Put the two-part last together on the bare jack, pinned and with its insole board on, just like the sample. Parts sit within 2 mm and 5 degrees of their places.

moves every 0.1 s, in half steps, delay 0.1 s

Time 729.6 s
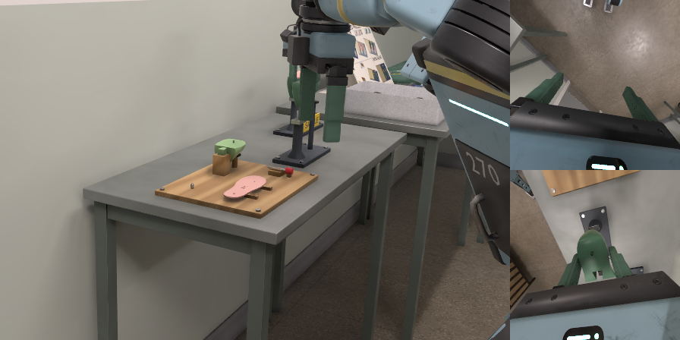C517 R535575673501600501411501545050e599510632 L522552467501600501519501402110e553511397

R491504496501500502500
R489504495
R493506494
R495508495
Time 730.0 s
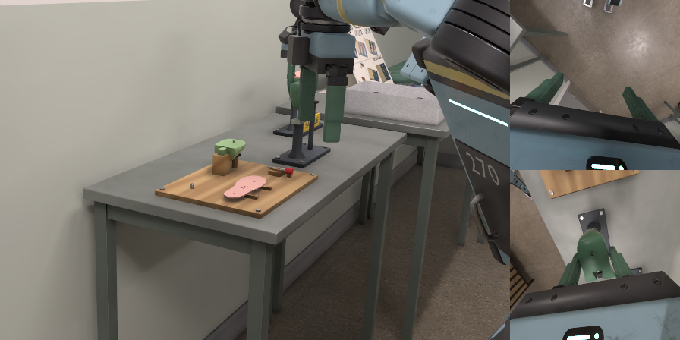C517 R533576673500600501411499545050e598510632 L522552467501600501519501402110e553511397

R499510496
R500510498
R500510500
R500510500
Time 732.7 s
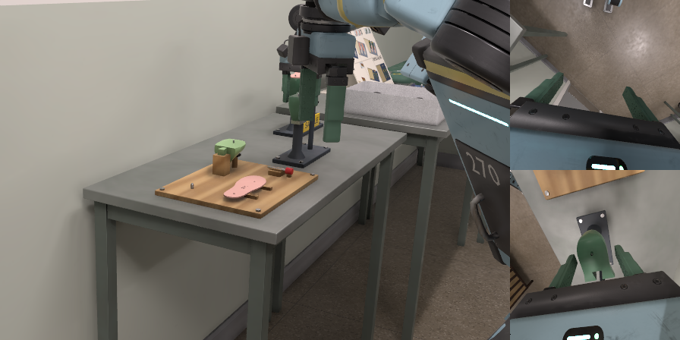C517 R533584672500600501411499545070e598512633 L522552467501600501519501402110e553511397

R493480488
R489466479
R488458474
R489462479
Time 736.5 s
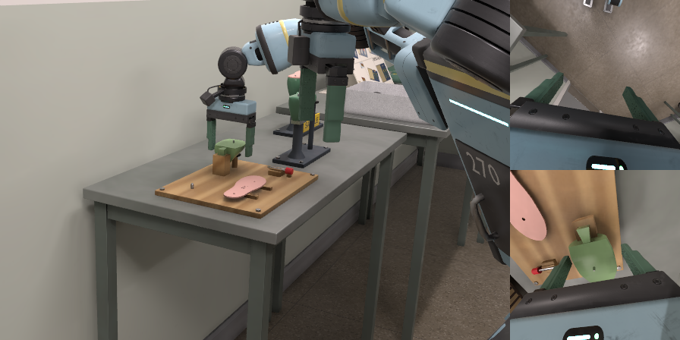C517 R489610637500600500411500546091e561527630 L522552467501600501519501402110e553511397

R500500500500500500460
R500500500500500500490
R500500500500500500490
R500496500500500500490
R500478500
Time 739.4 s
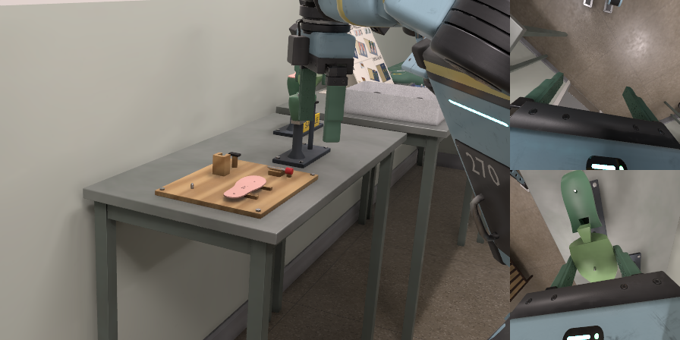C517 R541573690500600501411500546066e596520636 L522552467501600501519501402110e553511397

R500500500
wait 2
R499502498
R499504494
R500506492
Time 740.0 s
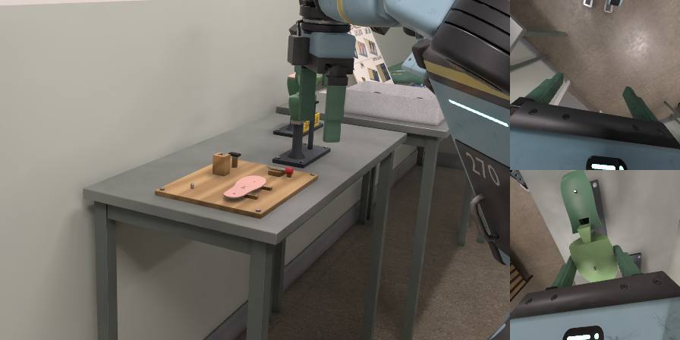C517 R541574690500600501411500546066e596520636 L522552467501600501519501402110e553511397

R498506491501500502500
R497508493
R499508496
R500508500
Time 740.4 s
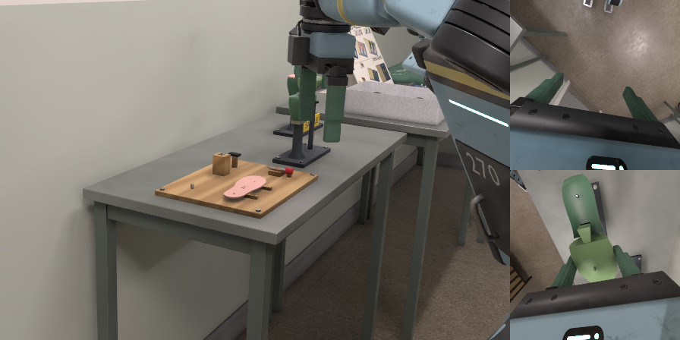C517 R540575688499600502411499546066e598520636 L522552467501600501519501402110e553511397

R500510500
R500512500
R500510500
R500510500
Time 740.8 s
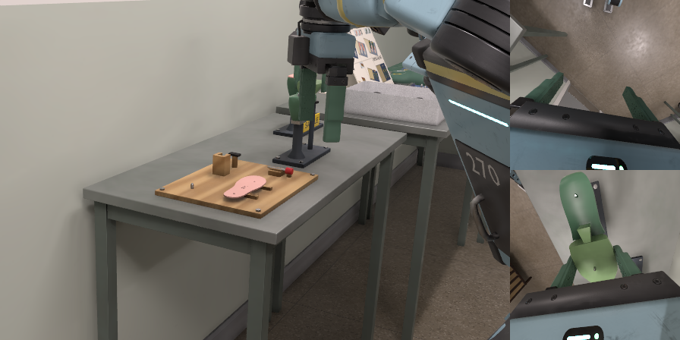C517 R540578688499600502411499546066e598520636 L522552467501600501519501402110e553511397

R500510500
R500512498
R500512498
R500510500
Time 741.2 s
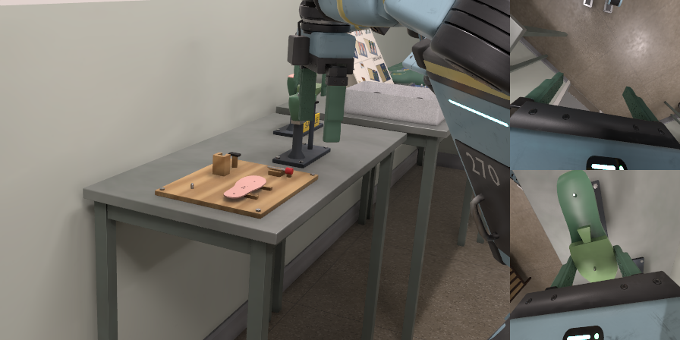C517 R540580688499600502411499546066e598521636 L522552467501600501519501402110e553511397

R500510500
R500510500
R500510500
R500510500
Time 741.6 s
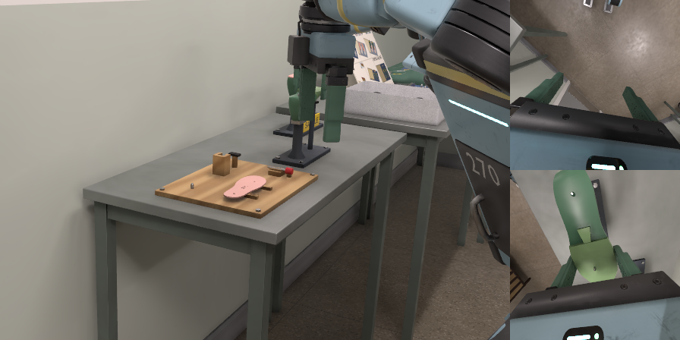C517 R540583688499600502411499546066e598521637 L522552467501600501519501402110e553511397

R500510498
R500506498
R500504500
R500504500500500500500
hold
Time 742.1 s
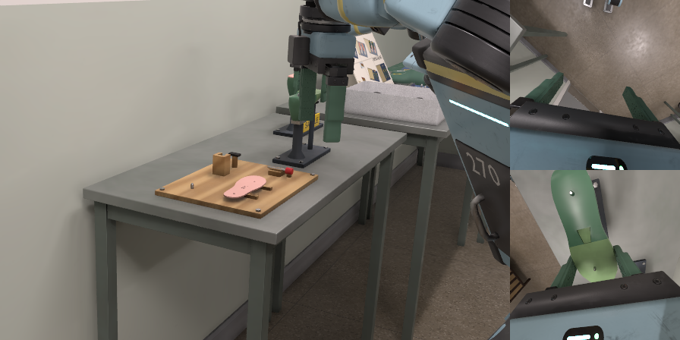C517 R540584688499600502411498546066e599522637 L522552467501600501519501402110e553511397

R500500500
hold
hold
hold
R500500500500500500520
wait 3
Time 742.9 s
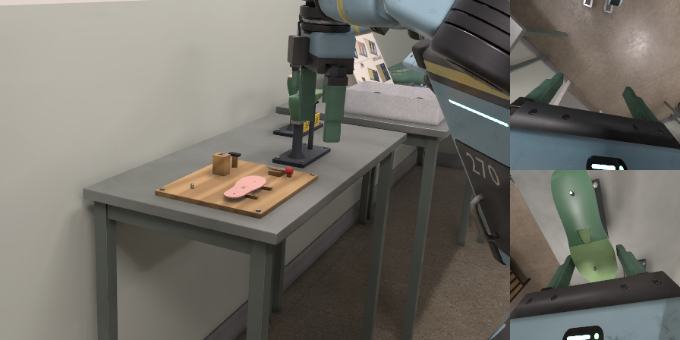C517 R540584688499600502411498546083e599522637 L522552467501600501519501402110e553511397

hold
R500488500
R500472500
R500456500
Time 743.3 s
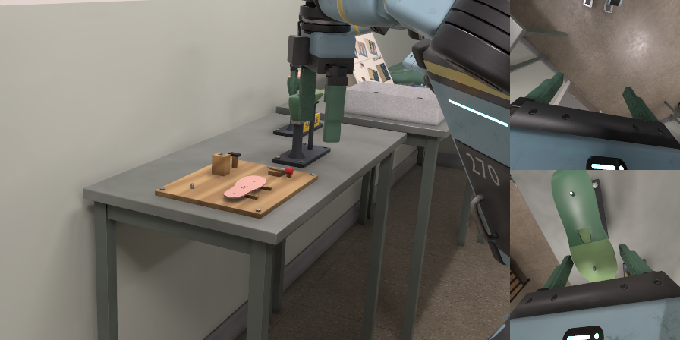C517 R540583688499600502411498546086e599522637 L522552467501600501519501402110e553511397

R500450500
R500462500
hold
R500498500
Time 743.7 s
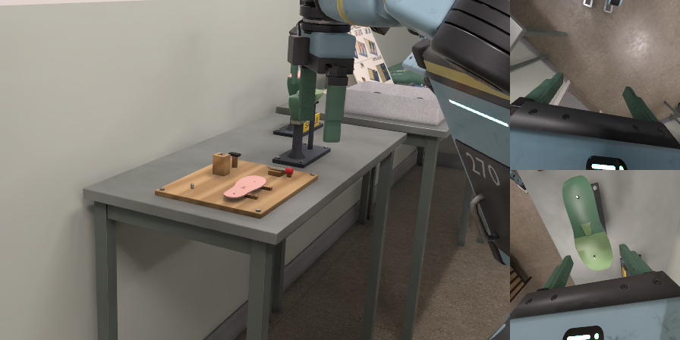C517 R540574688499600502411498546086e598519636 L522552467501600501519501402110e553511397

hold
R500500500500500500460
R499500485502492500460
R499502463504478501460
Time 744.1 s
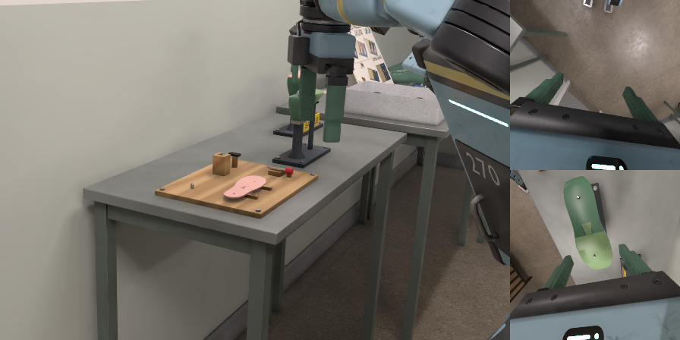C517 R540574688499600502411498546077e598519636 L522552467501600501519501402110e553511397

R497504436504462501460
R498504413506450501472
R495506400508440502500
R492512393508436502500
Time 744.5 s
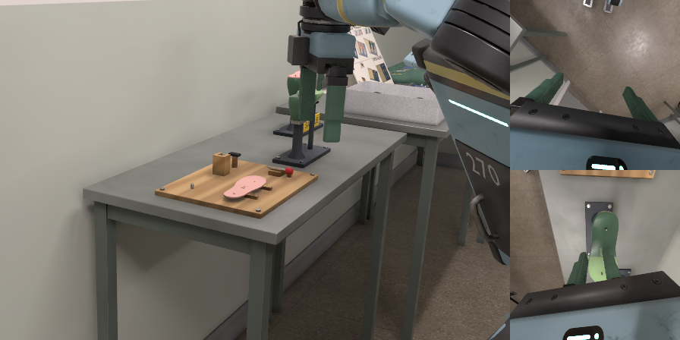C517 R540575673497600506401496516028e607515633 L522552467501600501519501402110e553511397

R486524394507434504500
R481536399507432504500
R475550408508430502500
R469562415508432502500
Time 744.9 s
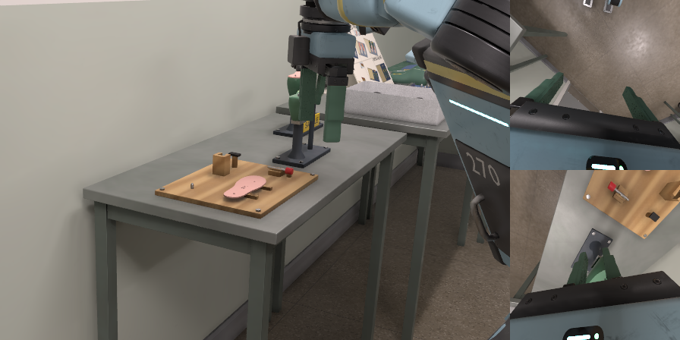C517 R537581650491599510406495466028e616513631 L522552467501600501519501402110e553511397

R465570420508434502500
R464572426508436502500
R466568434508442502500
R472558444506452501500e468526515
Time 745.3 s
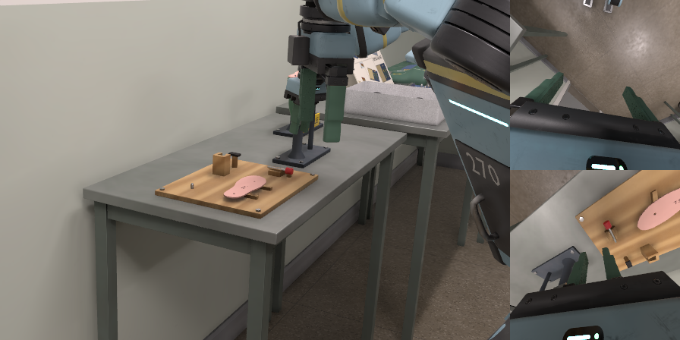C517 R529596633485598511433498426028e611517634 L522552467501600501519501402110e553511397

R481542459504466501500e474526512
R488526473502478500500
R493514486502488500500
R497506493502494500500
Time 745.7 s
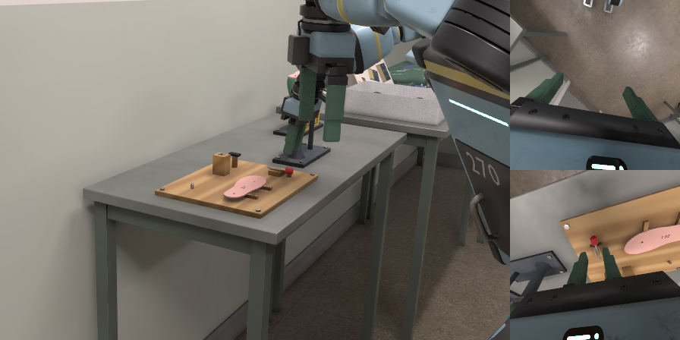C517 R525604625482598509452500412028e605522636 L522552467501600501519501402110e553511397

R499502498
hold
hold
R503520503498498501500
R507540504
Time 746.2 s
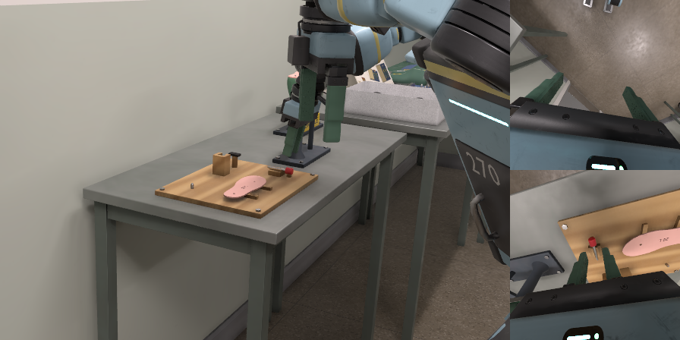C517 R525605625482598510454500411028e604522636 L522552467501600501519501402110e553511397

R506552501
R502552500
R500540500
R502524500
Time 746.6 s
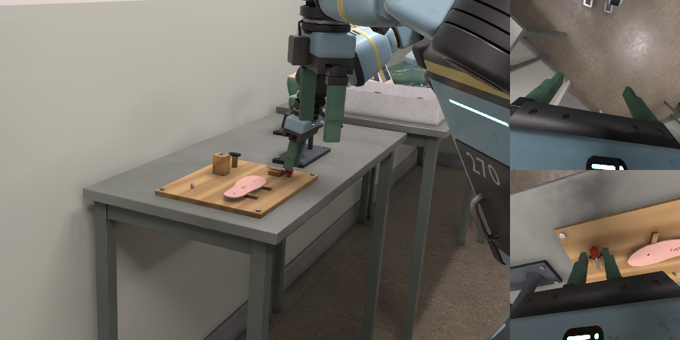C517 R526615625481598509455499411028e602524637 L522552467501600501519501402110e553511397

R502512500
R500504500
R498502500
hold
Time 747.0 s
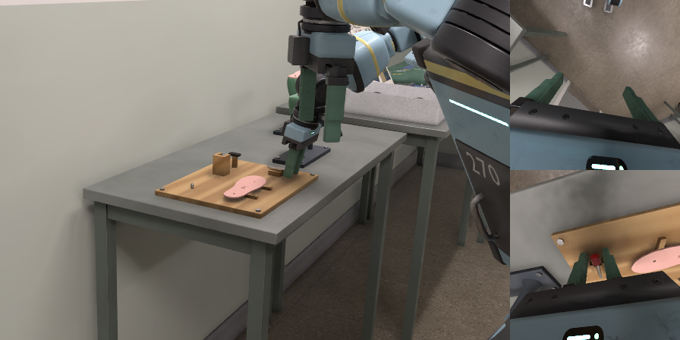C517 R526618626481598509454499411028e600525637 L522552467501600501519501402110e553511397

hold
hold
R500500500500498500472
hold
R500500500500500500500
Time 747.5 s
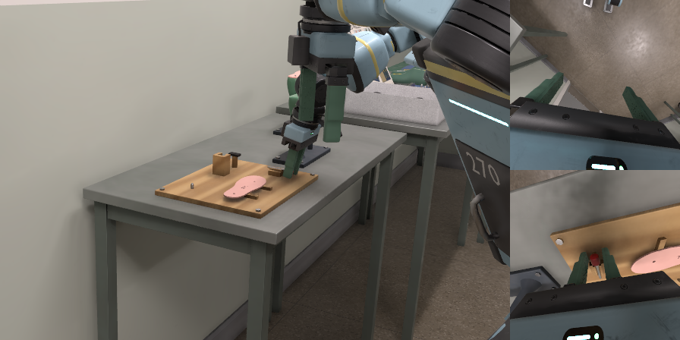C517 R526618625481598509455499411019e600525638 L522552467501600501519501402110e553511397

hold
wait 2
R500490500
R502470500
R510456509
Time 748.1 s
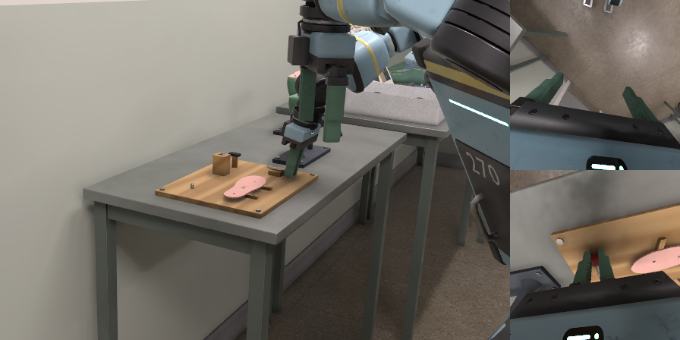C517 R526618625481598509455499411014e601525637 L522552467501600501519501402110e553511397

R522452522e542478489
R538454538
R555454554
R565454563
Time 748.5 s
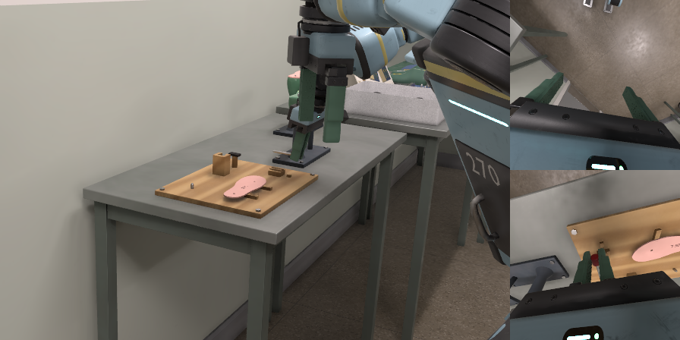C517 R531608630481598509455499411014e609519635 L522552467501600501519501402110e553511397

R567454565e575476468
R568454568500500498500e571486469
R568454568e565490470
R566454567e558494471
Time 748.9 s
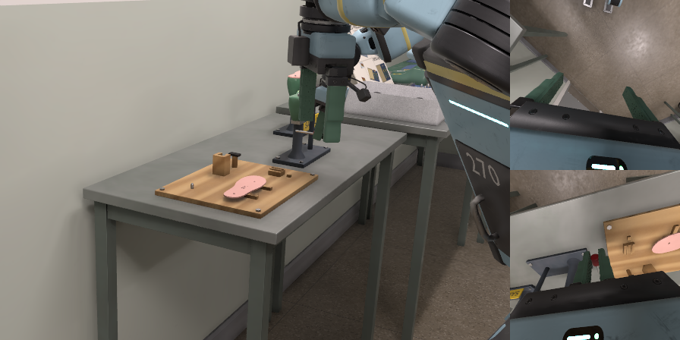C517 R545598644481598509455499411014e625514628 L522552467501600501519501402110e553511397

R565454565
R551460563
R525470559
R501482549
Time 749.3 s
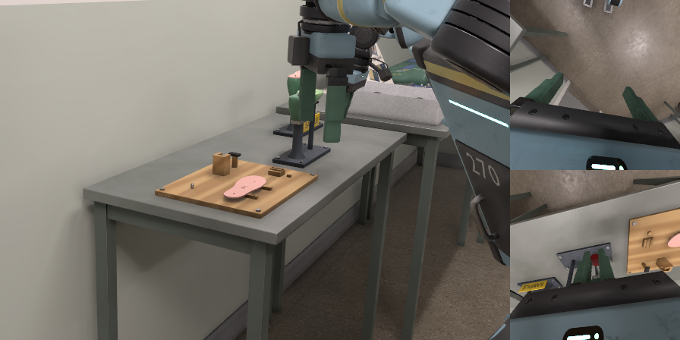C517 R558588658481598509455500411014e636513622 L522552467501600501519501402110e553511397

R490492533
R490498516
R494498507
hold
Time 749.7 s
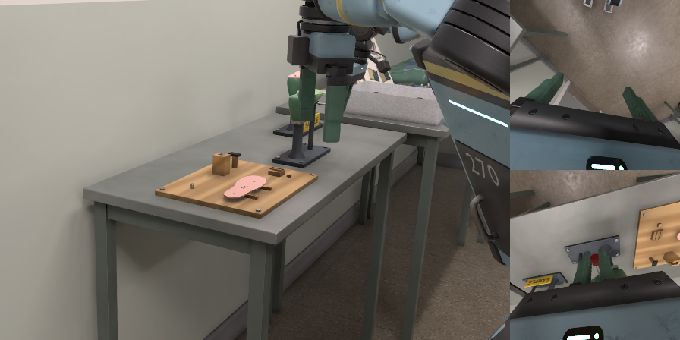C517 R558585665482598509455500410014e633514624 L522552467501600501519501402110e553511397

hold
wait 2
R500500502
R497498505
R496496509500502500500
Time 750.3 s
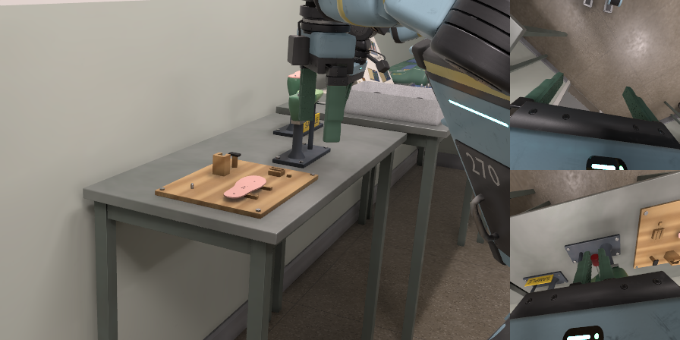C517 R557585666482598509455500411014e633514625 L522552467501600501519501402110e553511397

R494496509
R492498506
R490500506
R488502505
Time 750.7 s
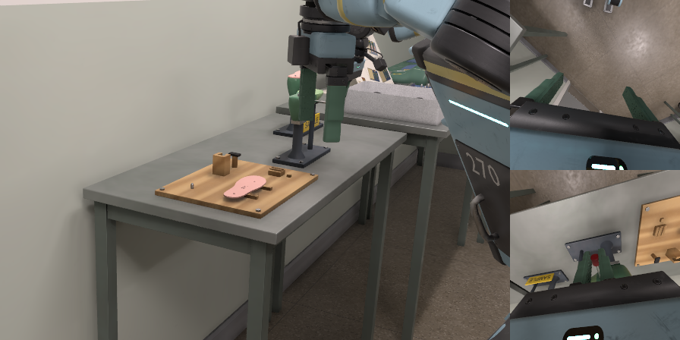C517 R556584668482598509454500411014e632514625 L522552467501600501519501402110e553511397

R488500505
R490500506
R490500506
R490500506
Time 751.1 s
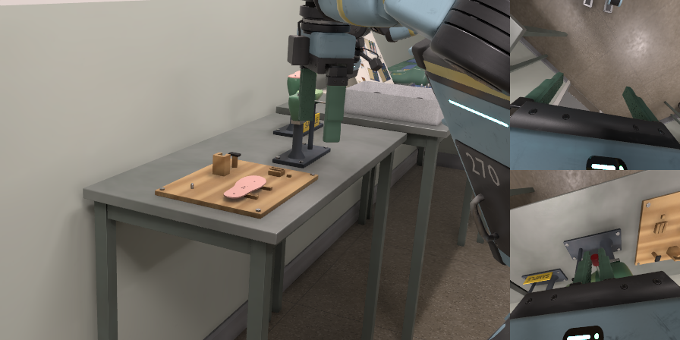C517 R554585669482598509455500411014e629515627 L522552467501600501519501402110e553511397

R490500506
R488500505
R488498505
R491500504
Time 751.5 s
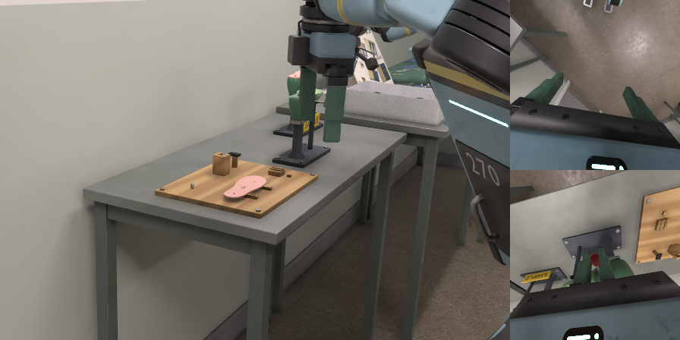C517 R551585670482598509455500411014e627515628 L522552467501600501519501402110e553511397

R491500504
R490500506
R488500505
R488500505
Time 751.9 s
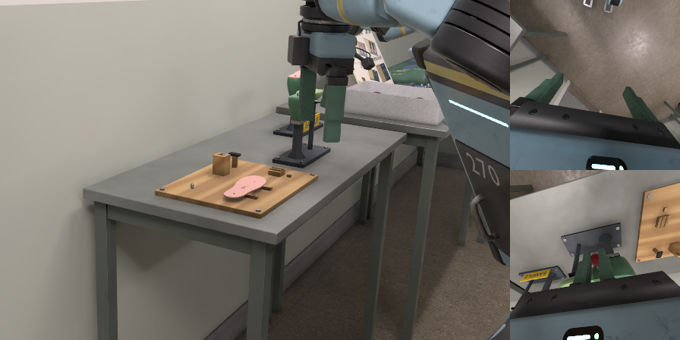C517 R549585671482598509455500411014e625516629 L522552467501600501519501402110e553511397

R488500505
R490498506
R490498506
R490500506
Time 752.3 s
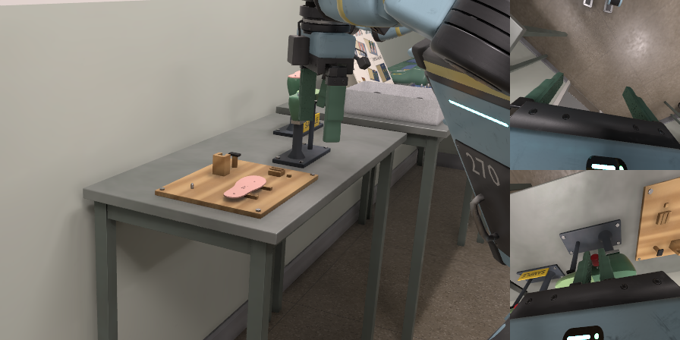C517 R547585672482598509455500411014e623516630 L522552467501600501519501402110e553511397

R488500505
R491500504
hold
hold
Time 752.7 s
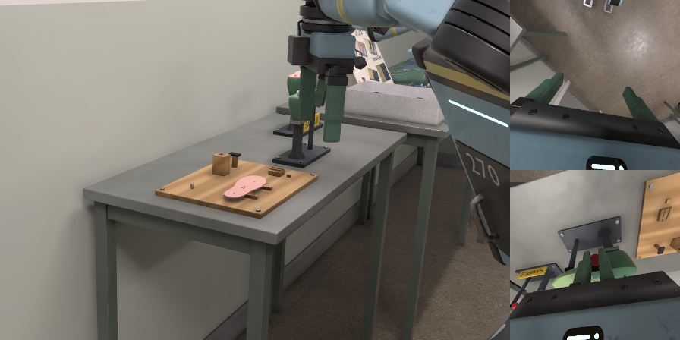C517 R545585674482598509454500411014e621517631 L522552467501600501519501402110e553511397

hold
R500498500500500498518
hold
R500500500500500500500
hold
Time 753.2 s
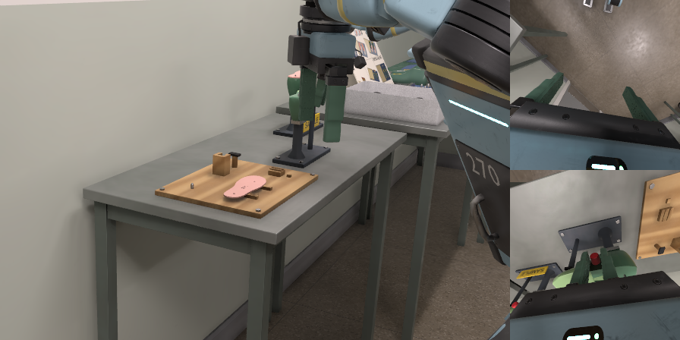C517 R545584674482598510454501411028e620517631 L522552467501600501519501402110e553511397

R507498497
R516492492
R526486488
R530484487
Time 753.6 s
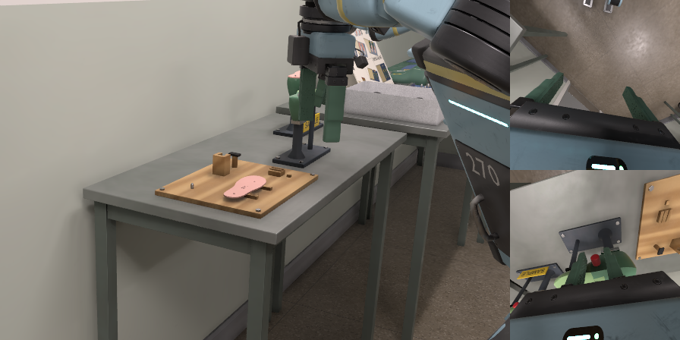C517 R546584673482598510455500411032e622516630 L522552467501600501519501402110e553511397

R524490487
hold
hold
R500500500
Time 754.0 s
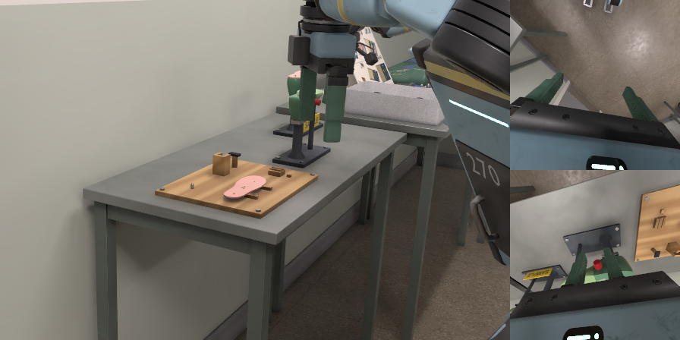C517 R551582670482598510454501411032e627514628 L522552467501600501519501402110e553511397

hold
R496500489498506500540
R488504471498516500500
R480506446496526499500
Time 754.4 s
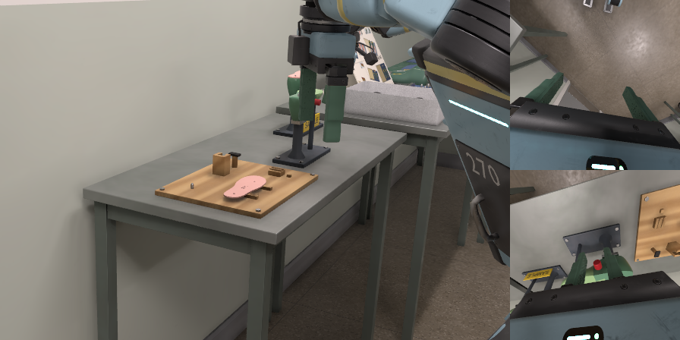C517 R551582669482598509453500412036e627514628 L522552467501600501519501402110e553511397

R470508425494536499500
R463512411494544499500
R459514404494548499500
R453518405492550498500
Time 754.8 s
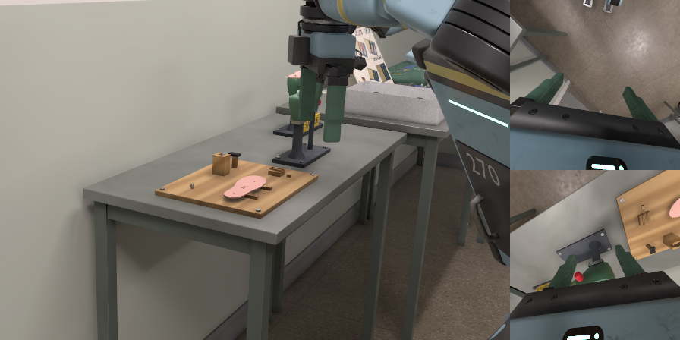C517 R545584655486598510432498427072e623508626 L522552467501600501519501402110e553511397

R446520407492550498500
R441524410492550498500e428500516
R438526415492550498500
R433528418492550498500
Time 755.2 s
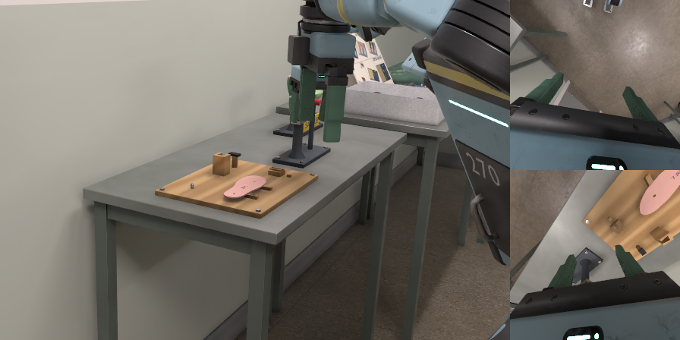C517 R533588634491599509410496456072e610504628 L522552467501600501519501402110e553511397

R431528420492552498500
R430528422492552498500
R431528420494550499500
R442526431494542501500
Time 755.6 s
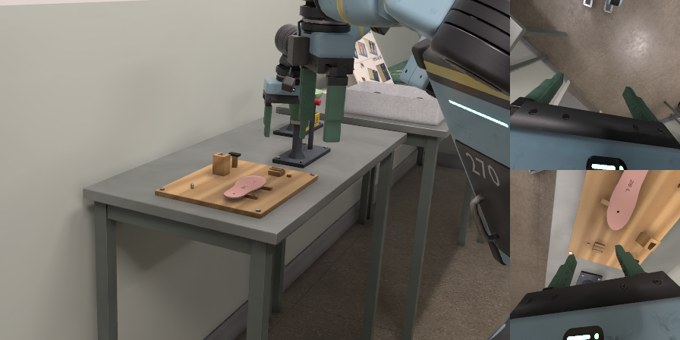C517 R519594617497600506400497493072e590511632 L522552467501600501519501402110e553511397

R460518453496530501500
R470510468498520501500e469556511
R476508472498516500500e471560510
R476510472496516499500
